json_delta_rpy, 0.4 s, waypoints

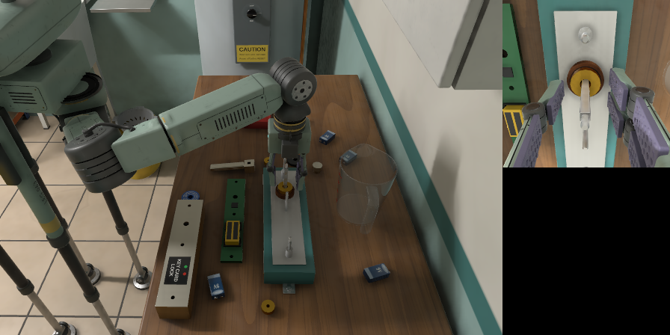R 735 -122 94, 0 0 -100, 100 8 0, 46. Base. Camera 730 -742 702, -9 73 -68, 99 10 -2

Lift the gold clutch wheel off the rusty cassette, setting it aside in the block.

{"arm": {"position": {"x": -0.4, "y": -0.4, "z": -15.9}, "rotation": {"roll": -0.1, "pitch": -0.1, "yaw": 0.3}, "grip": 0.21}, "base": {"forward": 0.3, "left": -0.2, "turn_left": 0.0}}
